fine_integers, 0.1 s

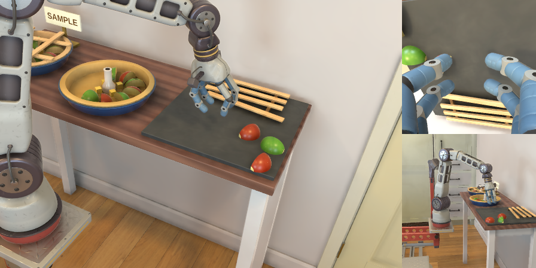R 672 -368 112, 16 -20 -97, 9 98 -19, 39, tips 19 -28 147, 18 28 146, -18 28 146, -18 -28 146. Base. Camera -177 -669 683, 75 30 -60, 42 -91 7
67179,-36761,11247,1084,29577,-2979,3905,1869,-2751,14667,1842,2754,14636,-1842,2754,14624,-1842,-2775,14645,0,0,0

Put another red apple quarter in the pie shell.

65796,-41974,11269,2201,28654,-2904,3974,1869,-2830,14664,1842,2836,14629,-1842,2764,14618,-1842,-2785,14639,-3,-6,-2
